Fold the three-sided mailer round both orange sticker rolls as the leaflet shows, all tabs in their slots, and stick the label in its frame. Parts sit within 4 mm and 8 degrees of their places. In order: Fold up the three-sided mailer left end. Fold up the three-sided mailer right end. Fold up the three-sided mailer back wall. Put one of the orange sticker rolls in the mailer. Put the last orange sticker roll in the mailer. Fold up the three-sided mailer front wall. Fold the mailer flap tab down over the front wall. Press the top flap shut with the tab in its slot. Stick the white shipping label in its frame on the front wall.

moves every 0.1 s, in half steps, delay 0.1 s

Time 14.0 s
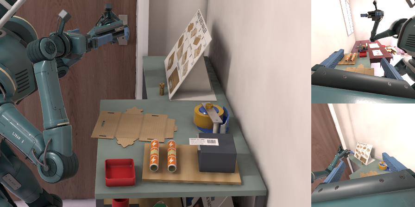C527 R459627605554507584584492447110e442690526 L463662684508507401406533495110e403708736

hold
B498502502
B493509508
B486517515
B481524521
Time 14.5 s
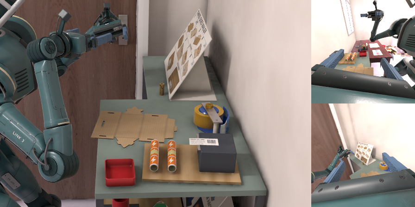C527 R458628608552507585585492448110e442690528 L461662688510507401406532493110e400708738

B477528524
B476529525
B477528524
B481524521
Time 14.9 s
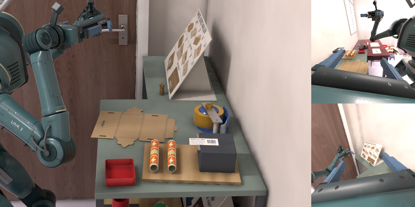C527 R448627626546507588589492454110e438690544 L445662706517507402406533486110e382708750

B487517515
B494508507
hold
hold
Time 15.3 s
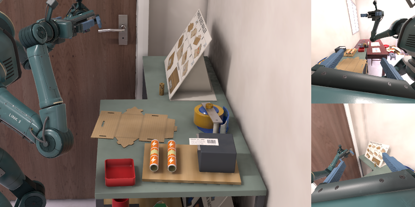C527 R442627635543507590590492458110e435690554 L436662715520507402407533483110e370708758

hold
hold
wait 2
E496501
E476503
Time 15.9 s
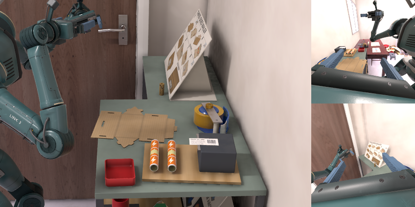C527 R443627635543507590590492458110e435690554 L437662714520507402407533483110e370708758

E448506
E425509
E421510
E440507
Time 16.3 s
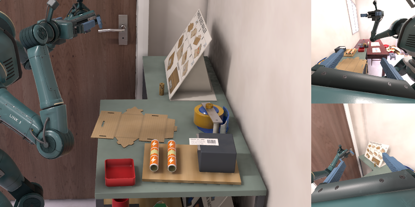C527 R443627635543507590590492458110e435690554 L437662714520507402407533483110e370708758

hold
hold
hold
hold
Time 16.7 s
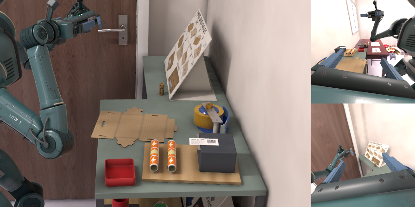C527 R443627635543507590590492458110e435690554 L437662714520507402407533483110e370708758

hold
hold
R516528497500500500472 L519516484500500500472
R532554495 L537532470
R540568494497504505500 L546540464503496505500
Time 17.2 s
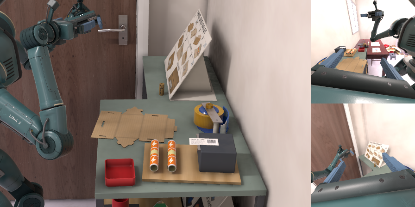C527 R444630635543507590590492458108e434693554 L438663713520507402407533483106e371709758

R537566492496508511500 L546542466506490511500
R535568493491512518500 L545544468511484516500
R539570492488516523500 L545542468515480521500
R539570492487518527500 L545542470516476527500
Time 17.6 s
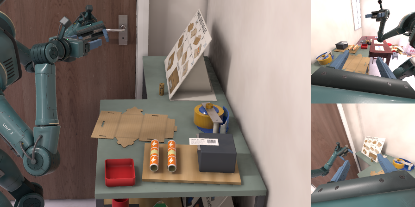C527 R452644633547514587588497453082e425704551 L448672706526513404406526478082e374710755

R537570490486520530500 L545544472519472531500
R537572490485522534500e502496498 L545544472521470532500
R536570488483524536500e511492504 L544544475521468534500
R534570489481526537500 L542544475522466536500
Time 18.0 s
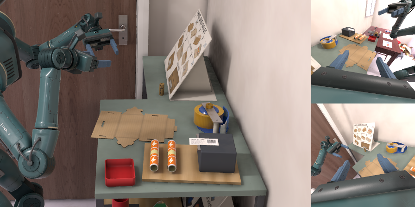C527 R460660632554534578580510441082e423705549 L458681700538532413408509463082e376707757

R532570489479528537500 L538544478522466538500
R532568487479528539500 L536544478525466540500
R530566488482528541500 L537544480525464540500
R526566488482528541500 L535542481525464540500
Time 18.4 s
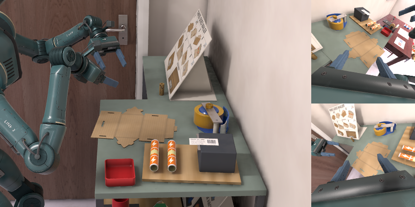C527 R468675629554559559562520424082e427701551 L467691694545557431420492441082e384701758

R524566489480526541500e526468507 L531540481525464540500
R524564487480526541500e525452495 L531540481525464540500
R521562485480528541500e524452495 L529540482525464540500
R520560490481526539500e523458503 L525538483524466538500
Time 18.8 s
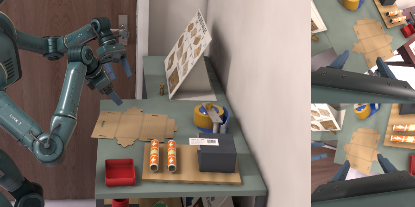C527 R473689627542582539538523410082e432695553 L475700691539581456443483420082e399694751

R518560490483526536500e522460508 L523536483522468536500
R518558490483524536500e520466506 L523534485521470534500
R516554490485522534500e521466512 L521532485521470532500
R515552493486520530500e517474513 L519532484519474531500
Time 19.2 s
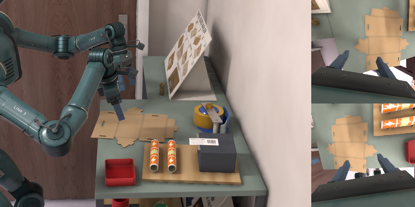C527 R477702625523595519514517402082e437686554 L480708687522595478469485406082e412688739

R513548493487518525500e516480517 L515530485516478527500e534468448
R511544494490516522500e513482516 L514526487513480522500e528468457
R509538496491512518500e511484512 L511522494511484516500e521480461
R506524499494506511500e508484509 L507514494506490509500
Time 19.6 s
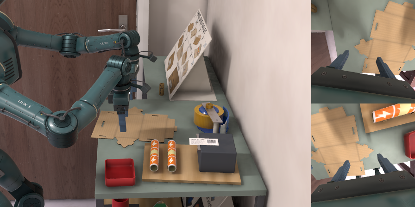C527 R480713623505600508497508400082e440681557 L484714684504600492489492401082e421682727

R502508500e502488498 L504506497503496504500
hold
hold
hold
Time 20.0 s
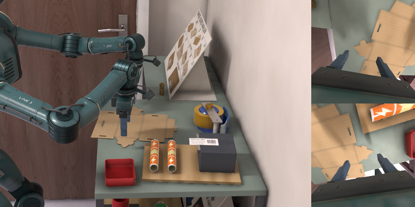C527 R481716623500600505494505400082e441679558 L485716683499600495494495400082e422681723

hold
R500526500500502500500 L502522498500504500500
R500552498500504500500 L503544495500506500500
R500558500 L503552495
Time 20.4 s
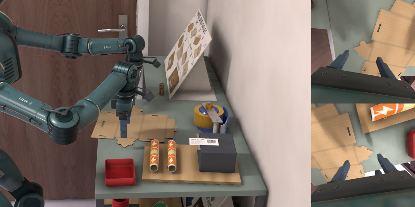C527 R481722623500600505493505400082e441681558 L485721683499600495492495400082e422683723

R500546502 L502546498500502500500
R498538502 L500538498
R498528502 L499528496
R502514508 L498514490
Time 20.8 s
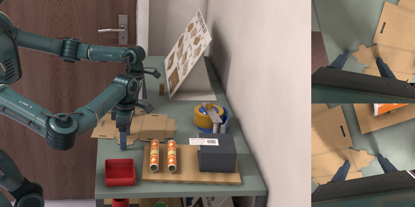C527 R481730623500600505492505400082e440684558 L485729682499600495491495401082e421685722

R503506514 L497506486
R503504516498500500500 L497504486502500500500
R502502512496500501500 L500502490506500499500
R502498508492500500500 L498498492510500500500
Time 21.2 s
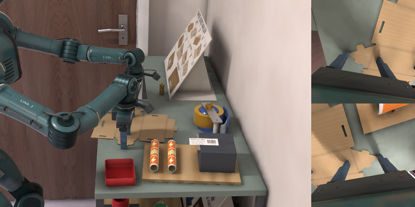C527 R481730624500600502492502400083e440684560 L485729681500600498491498400083e421686721

R500496508488500500500 L500494492512500500500
R500486510494500501500 L500486490504500499500
R500476512506500499500 L500476488494500501500
R501466516514500497500 L496466482488502500500
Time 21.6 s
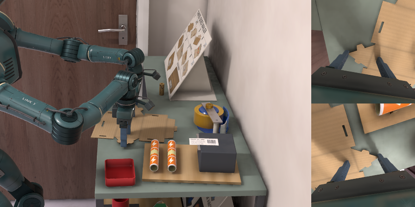C527 R481728625499600495492495400083e442683564 L485727681500600504492504400083e422684719

R501464516516500499500 L498464480486502501500
R498484502514498499500 L499486496484502501500
R498508488512498500500 L502510512486500501500
R499526484512500500500 L501526516488500502500
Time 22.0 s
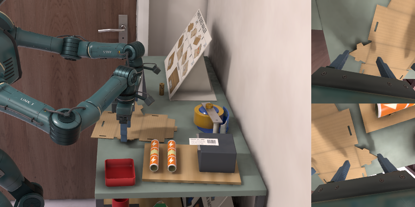C527 R481724625500600504492504400082e442682561 L485723680500600495491495401082e422683721

R500528490512500498500 L500528508490500502500
R499526496508500498500 L501526504492500502500
R500518500 L500518502494500501500
R500508502502500502500 L500510500
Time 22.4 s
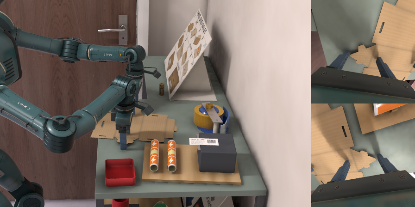C527 R481729623501599511492511401082e438685556 L485728682499599489491489401082e420686723

hold
hold
R499502506506502499500 L499502494494500501500
R500494512510502498500 L500492490490500502500
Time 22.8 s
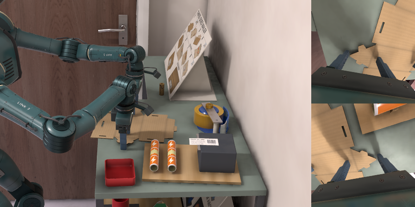C527 R481729623501599511492511401082e438685556 L485728682499599488491488401082e420686723

R499480516516500499500 L499480484486500501500
R501466514518500498500 L499466486482500502500
R501454522524500497500 L497454476476500503500
R502448530528500498491 L495448468472500504491
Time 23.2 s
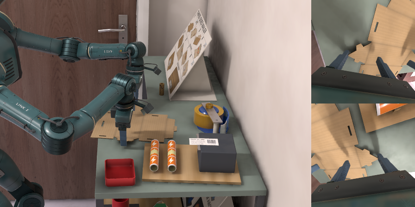C527 R481724626502598522492522403083e437685554 L485723680498597478492478403083e420686725

R504454540528498498500 L496454460472500502500
R505468542526498497483 L495470458474500501486e500512490
R503486542526500497500 L495486458474500503500
R502500538524500499488 L496500460476500503488
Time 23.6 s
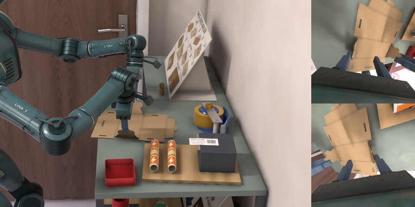C527 R482716633504592540493540409064e437685553 L484715672497591459492459409065e420686724

R503512534522500499500 L497514466478500502500
R504524530520500498487 L496526472480500502487
R502534522516500499500 L498538480486500503500
R501536516512500500500 L499538484488500502500
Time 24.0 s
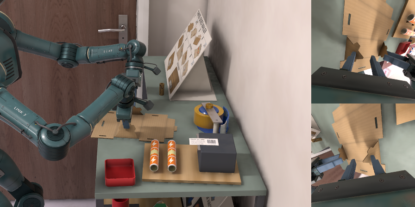C527 R482719640504584554493554416042e435690553 L484718665495584446493446416042e419691722

R502536512 L498536488
R502532508 L498530492
R501520504 L499520496
L500510500
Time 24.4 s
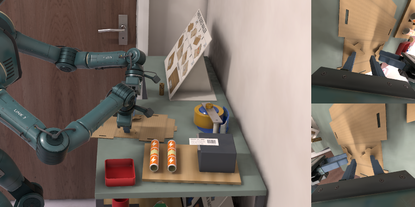C527 R482725643504582557493557418042e433694554 L483724663495582442493442419042e417695721

R500508500500500500500
hold
hold
L500508500500500500500
hold
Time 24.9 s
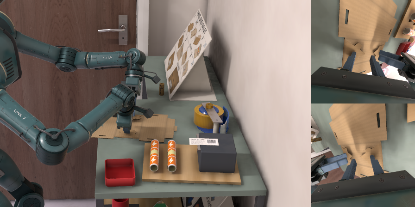C527 R482725643505582558494558419042e433694554 L483724663495582443493442418042e417695721

hold
hold
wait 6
R501496496492500502500 L501498504508500500500
R500486492482500502500 L502488508516500499500
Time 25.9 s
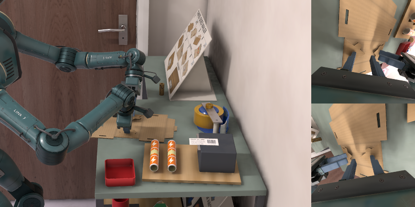C527 R482725643505582557494557418042e433694554 L483724663495582443493443418042e417695721

R499478486474500503500 L503478516524500497500
R498478480470500504494 L502476522530500498494
R499484474466500503500 L503482526534500497500
R498492470464500503486 L504490530536500497489
